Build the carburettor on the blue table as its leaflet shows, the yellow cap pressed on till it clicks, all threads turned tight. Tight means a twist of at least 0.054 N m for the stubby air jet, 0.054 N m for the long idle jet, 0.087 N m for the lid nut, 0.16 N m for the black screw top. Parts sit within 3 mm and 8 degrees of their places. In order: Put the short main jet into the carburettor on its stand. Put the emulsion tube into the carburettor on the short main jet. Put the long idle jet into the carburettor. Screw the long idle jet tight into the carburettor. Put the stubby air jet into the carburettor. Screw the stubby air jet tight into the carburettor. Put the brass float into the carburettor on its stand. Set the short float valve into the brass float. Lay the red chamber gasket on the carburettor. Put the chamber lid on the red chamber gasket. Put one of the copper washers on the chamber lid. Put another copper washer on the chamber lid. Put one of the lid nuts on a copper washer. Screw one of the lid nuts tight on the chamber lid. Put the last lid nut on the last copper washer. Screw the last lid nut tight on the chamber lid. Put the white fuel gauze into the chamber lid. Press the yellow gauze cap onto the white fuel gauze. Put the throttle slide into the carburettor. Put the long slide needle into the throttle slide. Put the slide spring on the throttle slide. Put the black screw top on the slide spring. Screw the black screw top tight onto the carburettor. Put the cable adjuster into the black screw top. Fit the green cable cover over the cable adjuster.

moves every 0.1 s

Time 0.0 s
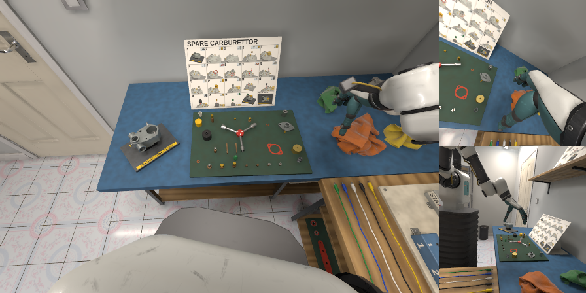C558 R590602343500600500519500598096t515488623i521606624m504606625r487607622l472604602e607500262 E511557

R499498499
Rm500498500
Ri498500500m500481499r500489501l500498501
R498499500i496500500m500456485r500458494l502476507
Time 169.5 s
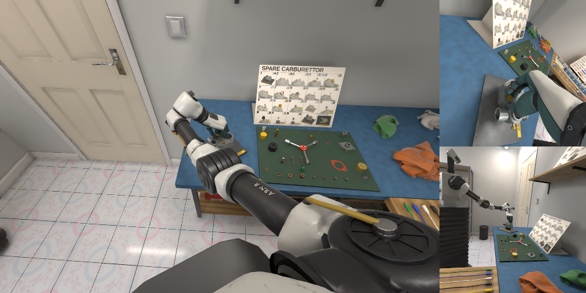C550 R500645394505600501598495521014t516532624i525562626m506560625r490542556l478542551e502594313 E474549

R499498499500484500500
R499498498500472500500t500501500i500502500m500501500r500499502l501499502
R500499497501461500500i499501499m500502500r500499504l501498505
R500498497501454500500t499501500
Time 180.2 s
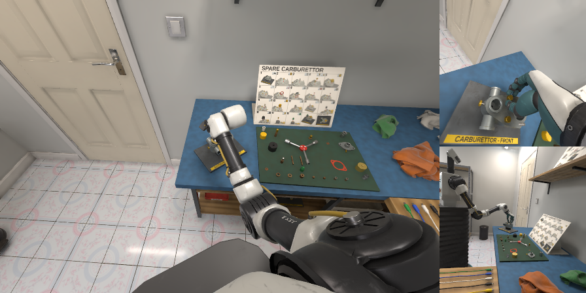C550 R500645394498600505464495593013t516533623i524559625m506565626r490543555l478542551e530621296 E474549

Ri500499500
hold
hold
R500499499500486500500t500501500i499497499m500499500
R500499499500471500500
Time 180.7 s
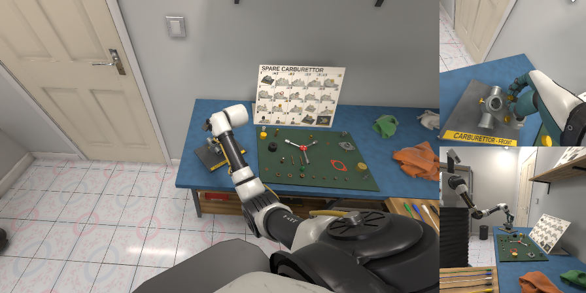C550 R500645394498600505453495588012t516534623i524558625m506563626r490543555l478542551e532621297 E474549

R501499500500460500500i499497499
R501499500500456500500
R501498500500454500500
R501498499500454500500
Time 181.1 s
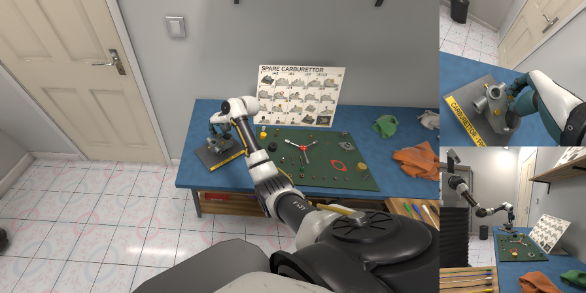C550 R500645394497600503411496545010t517535623i524558625m506563626r490543555l478542551e540615307 E474549

R501498500500457501500t499498501i500497500
R500498500500463501500
R500498499500477501500
Ri499496499
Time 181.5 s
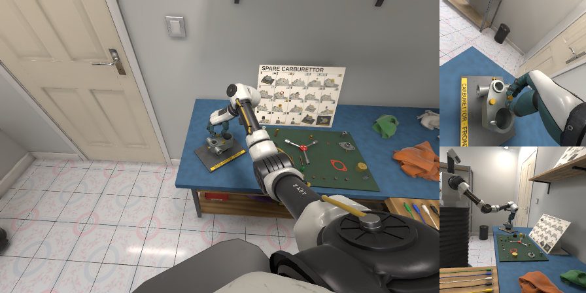C550 R500645394495600501400495505010t516534624i525557625m506563626r490543555l478542551e539604317 E474549

R501499498500498500500i499497498
Rt498502501i499498500m500494500r500497511l501497509
Ri499500500
Rt499503500i499501500m500494499
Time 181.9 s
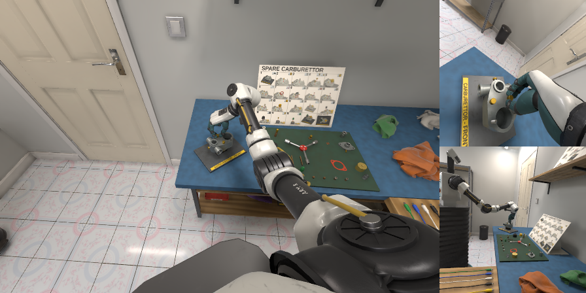C550 R501645394495600500400495504007t516536625i524557626m506560627r490540565l479539559e539603318 E474549

R499499499t499505500m500499499
Rt500505498i499496499m500496498
Rt500511496i499492498m500492497r500500497l500500498
Rt501517493i498488496m500489495l501500497
Rt501518493m500489495r500500497
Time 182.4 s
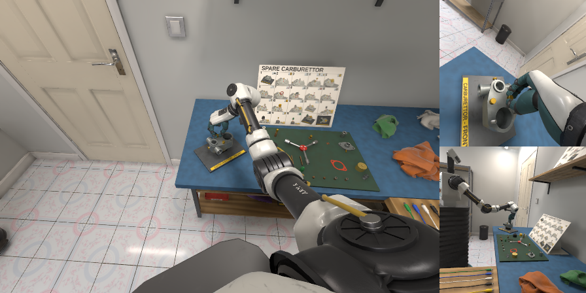C550 R500645394495600500400495504005t516537624i524556625m506558626r490540564l479539558e538603318 E474549

R500499499500502500500r500500497l501501497
R500499499500511500500i498491497r500500497
R500499498500522500500r500500497l500500497
R500499498500530500500r500500497l500500498
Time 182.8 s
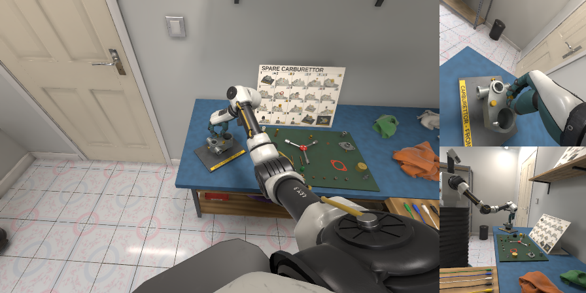C550 R501645394495600501402495519004t515538624i524556625m507559626r490540561l479540555e540607315 E474549

R500499498500534500500
R499499499500536500500t504517494i498492497r500501497l500501498
R499499499501536500500
R500499499501536500500t507517493i498494497m498487494l500501498
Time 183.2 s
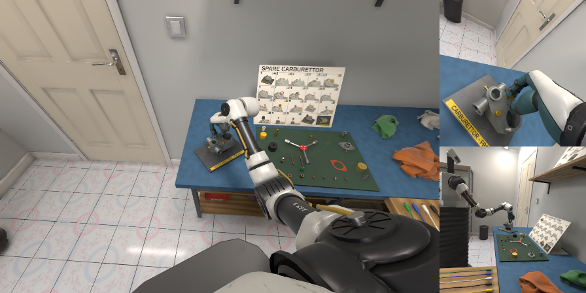C550 R500645394496600503422495562003t511538624i524553625m507560626r490541558l479540553e540616304 E474549

R500499499500536500500
R500499500500534499500t510517494i498496498r499501499l500501499
R500498500500529499500
R501498500501518499500
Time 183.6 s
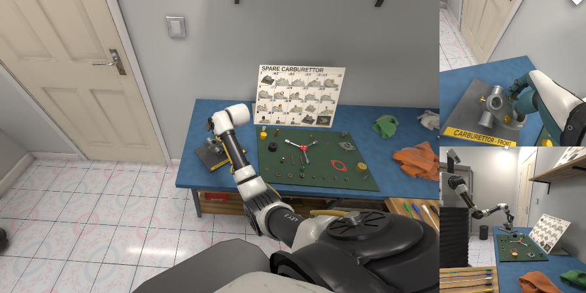C550 R500645394498600504457495590002t511539623i523553624m506560626r490542557l478541551e532621297 E474549

Rt511517494r500501499
R502498500500502499500
hold
hold
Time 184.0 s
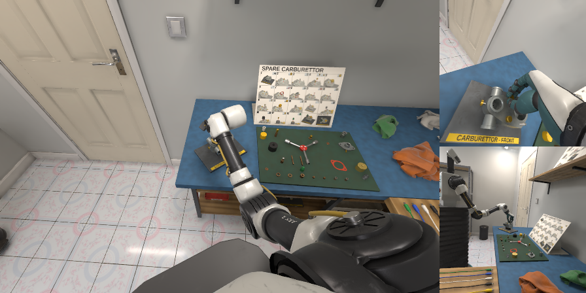C550 R500645394498600504463495593001t517540624i523552624m506560626r490542556l478541551e531621296 E474549

Rt504515494m500486494r500501500
Rt498511495m500486493
Rt498505498i500498499m500493497
Rt499500500i500499500m499500500r500499500
Rt500498500i500501500m499503500
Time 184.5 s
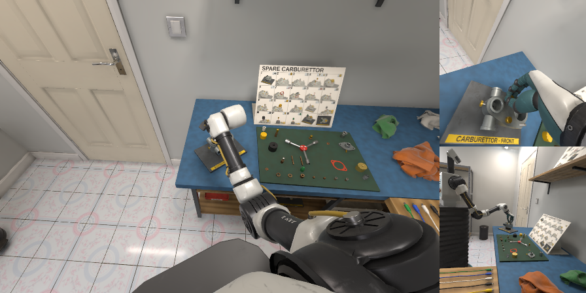C550 R500645394498600505464495593001t523541623i524554624m506560626r490543556l478541551e531621296 E474549

Rt499496500i500503500m500505500
R502499500t499496500i500504500m500505500
Rm500503500
Ri499502499m499500500
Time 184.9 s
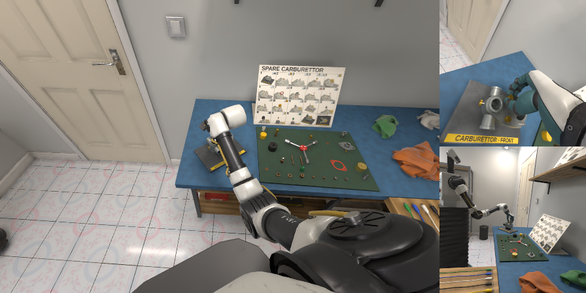C550 R500646394498600505464495593009t522537623i524559625m505565626r490542556l478541551e530621296 E474549

Rm500499500
hold
Ri499498499
hold
Ri499497500
hold
R500498498500498500500t500501500i500496500m500499500
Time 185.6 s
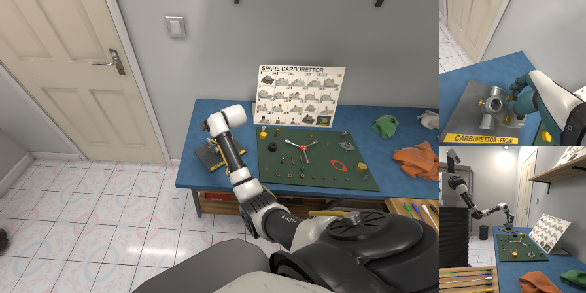C550 R500645394499600505463495593010t522537623i523560625m505564626r490542556l478541551e530621296 E474549

R500498499500486500500i500496499
R501499499500472500500i500495499
R501498499500462500500i499496498
R501498499500457501500i499496498m500501500
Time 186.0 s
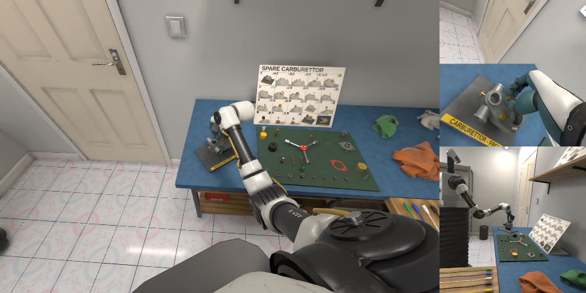C550 R500646394498600503430496571007t522538623i523558624m505563626r490542556l478541551e537619301 E474549

R501498500500454501500
R501498500500454501500
R501498500500457500500t499499500i500496499
R500497500500463501500
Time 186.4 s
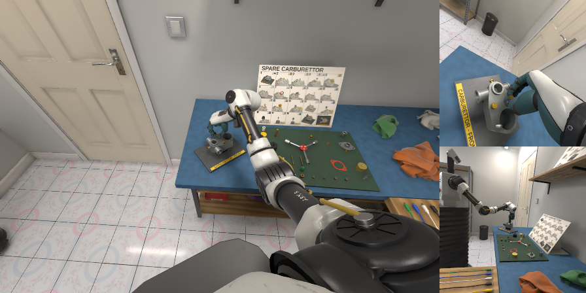C550 R500646394496600501402496518007t523538623i523557624m505564626r490542556l478541551e540609313 E474549

R500497500500478501500t498498500
R500497499501491501500
hold
Rt493495501i500502501m501494499r500498510l501498509
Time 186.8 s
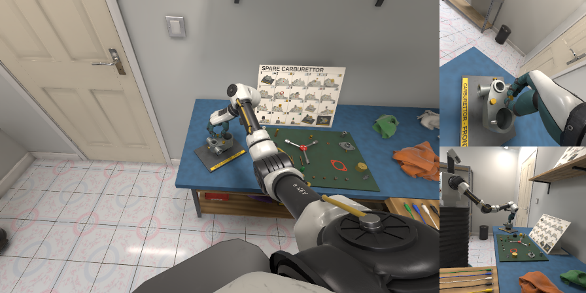C550 R500645394495600501400495504009t521536623i523557624m505563626r490542556l478541551e539604318 E474549

Ri500504501
Ri500504501
Rt498499501i500501501m500500499l500500502
Rt500506498i500497499m500497498r500500499l500500499
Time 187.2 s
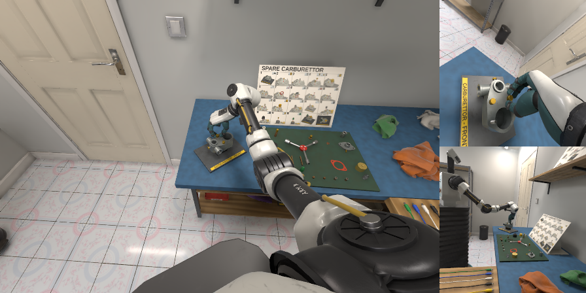C550 R500645394495600501400495504012t516533624i524561625m506560625r490540566l479539560e539603318 E474549

Rt501513496i499493498m499494497r500500497l500500497
Rt501517494i499492497m499492497
Rt501511497i499494499m500494498r500500497l501500497
R500498499500502500500r500500497
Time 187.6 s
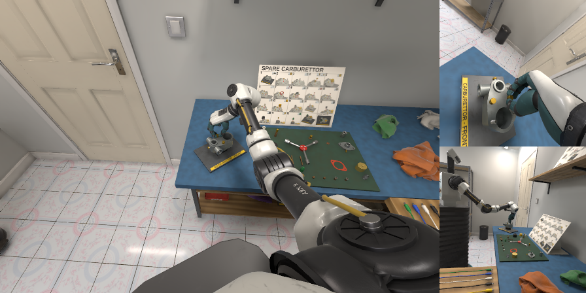C550 R500645394495600501400495505005t516537623i524558625m506558624r490540562l479539556e539604318 E474549

R499498499500511500500m500494498l501501498
R500499498500522499500t500511496i499494497r500500497l500500498
R500499498500530500500t501512496m499493497l500500498
R499499498500534500500t502514495i498493497m500492496r500501497l500500498
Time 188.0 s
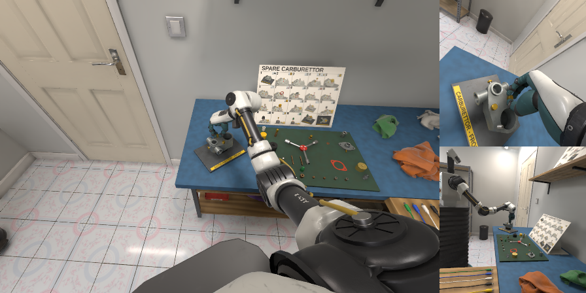C550 R501645394495600502407495536004t514538623i524557624m506558625r490540559l479540554e541610312 E474549

R499498498500535500500l500501498
R499498498500535500500l500501498
R499498499500535500500t506514495m499490496r499501498
R499498499500535500500
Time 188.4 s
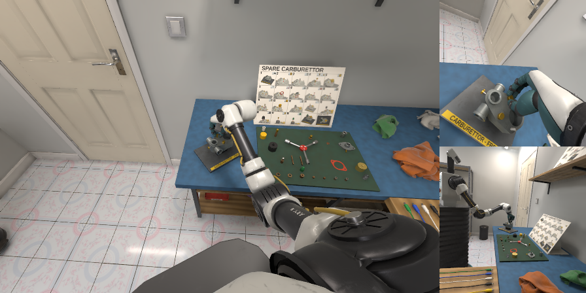C550 R500645394496600503435495576004t511538623i523556624m506558625r490541557l479541552e538618302 E474549

R499498499501533499500
R500498499501529499500t509514495r500502499l500501499
R500498499500518499500
hold
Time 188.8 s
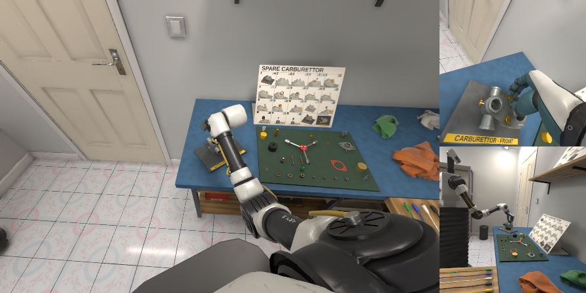C550 R500645394498600505463495593003t510538623i523556624m506557625r490543556l478542551e531621296 E474549

Rt511514495
hold
hold
Rt504507498i499497499m500496498
Rt497500500i500499500m500499500
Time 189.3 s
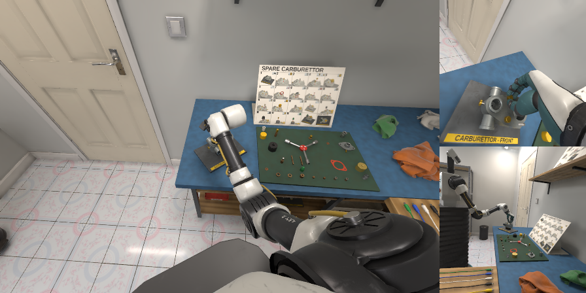C550 R500645394499600505463495593005t513537623i523557624m506558625r490543556l478542551e530621296 E474549

Rt497498500i500502500m500502500
Rt498497500i500503500m500503500
hold
hold
hold
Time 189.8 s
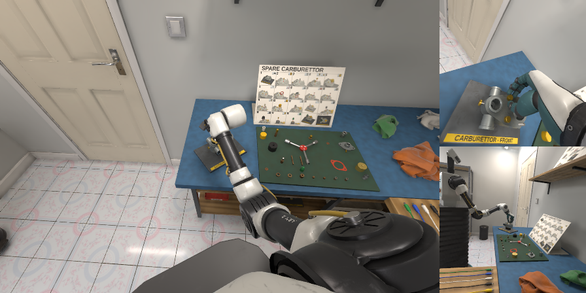C550 R500645394499600504463495593011t511534623i524560625m506561625r490543556l478542551e530621296 E474549

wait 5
R499499499
hold
hold
R500491499t500501500i500499500
R500483499
R500480499
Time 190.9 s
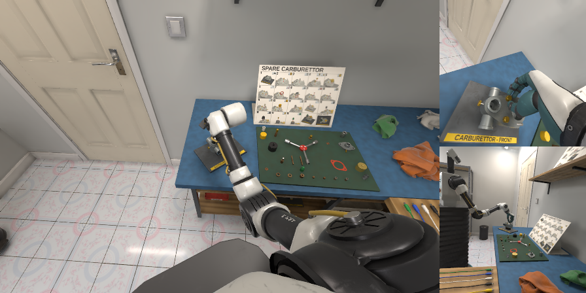C550 R500643394499600504463495593010t510535623i524560625m506561625r490543556l478542551e530620297 E474549

R504484499500502500500t502493500i500506500m500506500r500499502l500499501
R518488498500506500500t503481501i500519501m500518500r500498506l501498505
R535491498500511500500t503481501r500498504l500499504
R548495497500515500500t503486501i500513500r500497504l500499503
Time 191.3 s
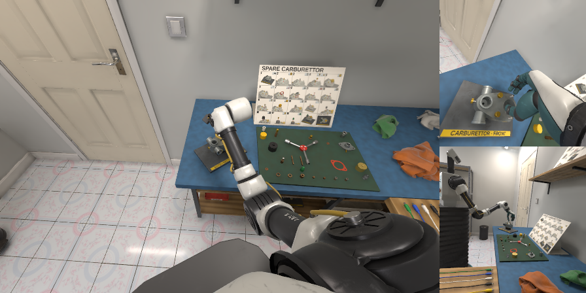C550 R507638394499600505471495596039t513520624i524574626m506575625r490541560l479540555e535621297 E474549

R551497497500517500500r500498504l501498503
R541498497500514500500l501498503
R527498498500510500500
R512498498r500501502l500500501
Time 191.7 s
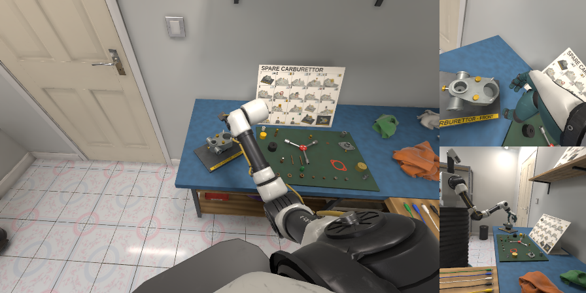C550 R524638393499600505490495599049t515514624i524579625m506579625r490539564l479538558e547621296 E474549

Rl500501501
hold
Rl500501501
R500498499r500500501
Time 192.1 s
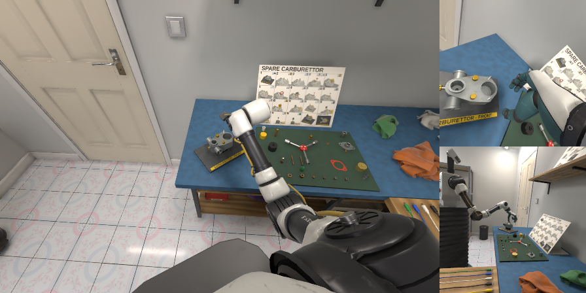C550 R525638393500600505491495600050t515514624i524579625m506579625r490540565l479539559e548621296 E474549

B501499496
B504495483
B509490466
B513485451
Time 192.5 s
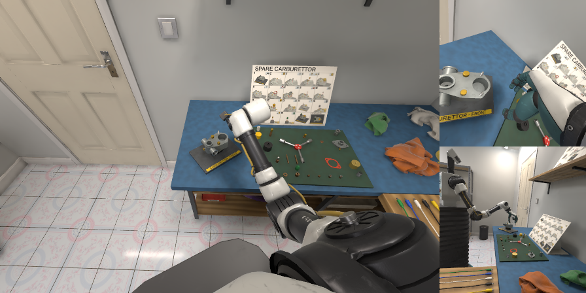C549 R526637394500600505491495599050t515514624i524579625m506579625r490540566l478539559e549621297 E474549

B516481439
B517478434
B516479435
B515481440
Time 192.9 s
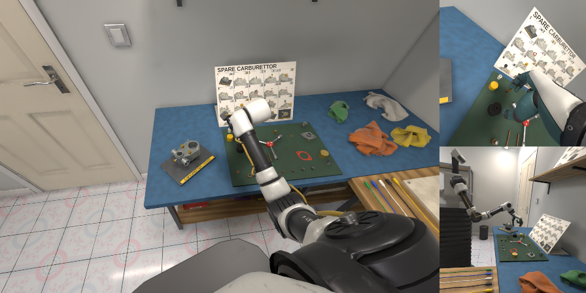C550 R525638393500600504491496600050t515514624i524579625m506579625r490540566l478539559e549621295 E474549

B512485450
B508490466
B504495485
hold
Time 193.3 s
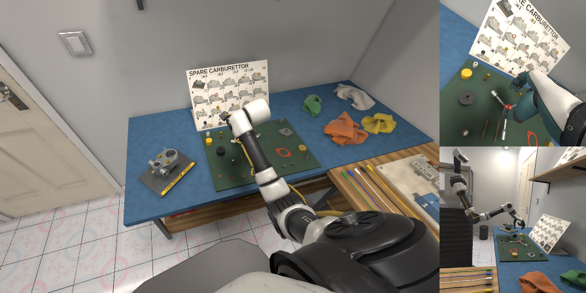C550 R525638393499600505491495599050t515514624i524579625m506579625r490540566l478539559e548621295 E474549

hold
hold
hold
hold
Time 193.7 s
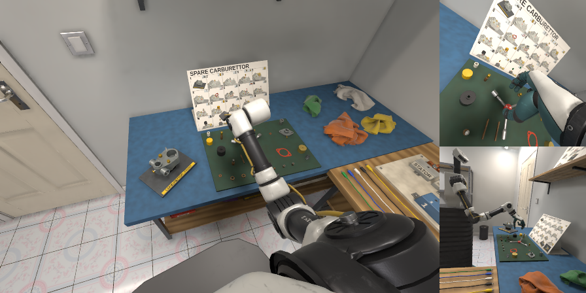C550 R525638393500600505491495600050t515514624i524579625m506579625r490540566l478539559e549621296 E474549

R511498499500504500500
R523498498500508500500
R540498497500513500500
R554499496500517500500
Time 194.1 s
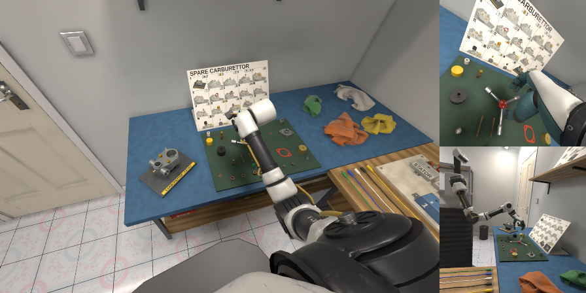C550 R534638393500600504501496600050t515514624i524579625m506579625r490540566l478539559e556621295 E474549

R562499496500520500500
R564499497500521500500
R564498497500521500500
R565498497500521499500
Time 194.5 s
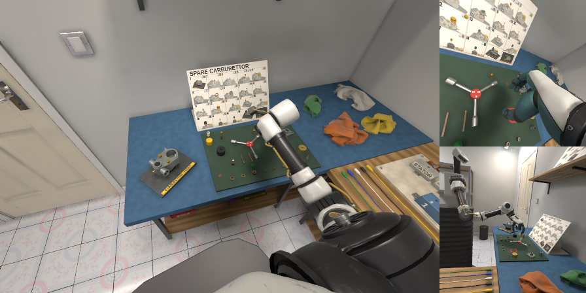C550 R560638392501600504530496595050t515514624i524579625m506579625r490540566l478539559e577614293 E474549

R564498497500521499500
R564499497500521500500
R564504497500521500500
R561511497500520499500
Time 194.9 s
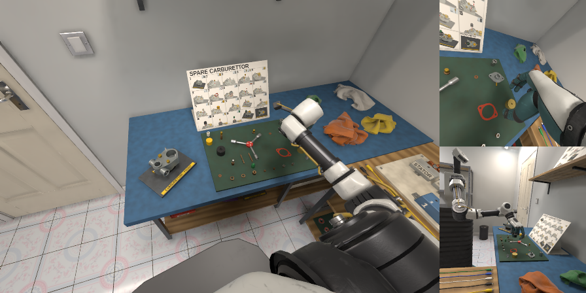C550 R586639392502600504556496582050t515514624i524579625m506579625r490540566l478539559e594601291 E474549

R545525498500516499500
R529535498500510499500
R513532499500505500500
R504522499
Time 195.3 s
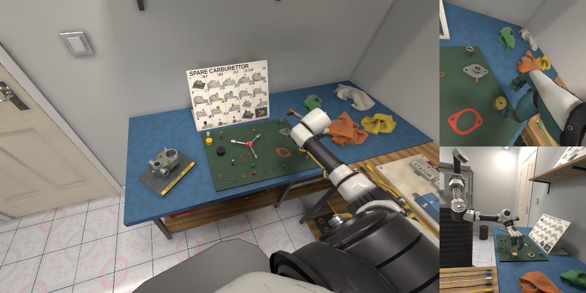C550 R600651391503600503569496572050t515514624i524579625m506579625r490540566l478539559e593603290 E474549

R499515499
R498512499
R498507499
hold
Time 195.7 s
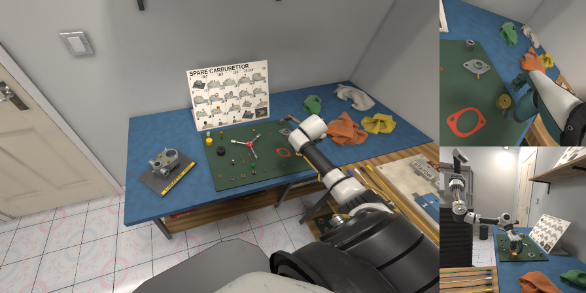C550 R600656391503600503569496572050t515514624i524579625m506579625r490540566l478539559e590606290 E474549

hold
hold
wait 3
R499505499
R498511498
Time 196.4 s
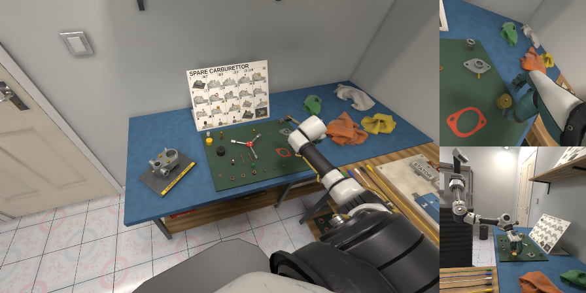C550 R600658391503600503569496572050t515514624i524579625m506579625r490540566l478539559e589607290 E474549

R498514498
R499511499
R499506499
R499501499
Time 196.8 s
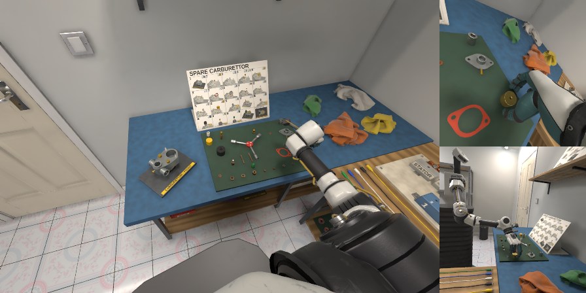C550 R600662391503600503569496572050t515514624i524579625m506579625r490540566l478539559e586609290 E474549

hold
Rt500505500i500495500m500495500
hold
Rt500505500i500495500m500495500
Rt500504500i500496500m500495500
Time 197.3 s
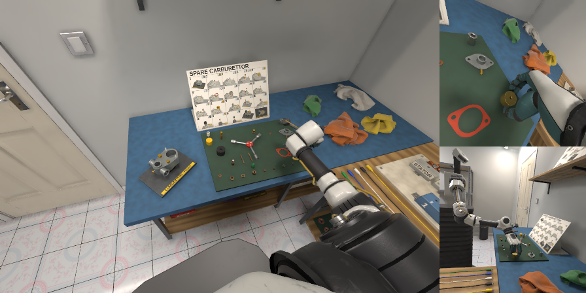C550 R600662391503600503569496572040t515518624i524574625m506574625r490540566l478539559e586609290 E474549

Rt500504500i500496500m501495500
Rt500504500i500496500m501495500
Rt500504500i500496500m500495500
Rt500504500i500496500m500495500
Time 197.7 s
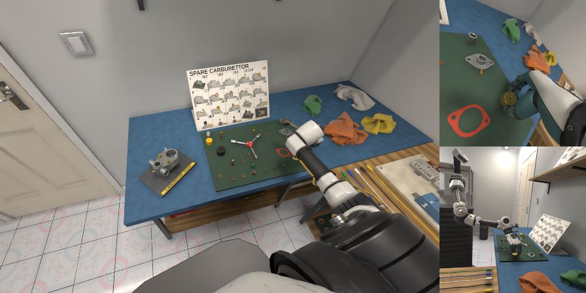C550 R600662391503600503569496572031t515522625i524570625m506568625r490540566l478539559e586609290 E474549

Rt500499500i500496500m499500500
Rt500504499i500499500m500499499r500500499
Rt500507499m500498499r500500497l500500498
Rl501500497
